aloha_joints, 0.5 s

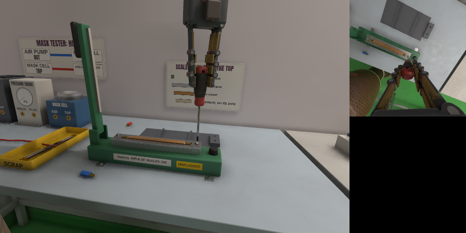R joints 44 9 28 87 0 56 122, 446 -398 255, 1 0 -100, 24 -97 1, 31. Torso joints 268. Base. Camera -34 -313 296, 96 -4 -29, -4 -100 3
[0.768, 0.151, 0.482, 1.518, 0.008, 0.975, 2.132, 0.24, 0.268, 0.000, 0.000, 0.000]

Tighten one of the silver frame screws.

[0.770, 0.155, 0.481, 1.513, 0.005, 0.976, 0.905, 0.00, 0.268, 0.000, 0.000, 0.000]
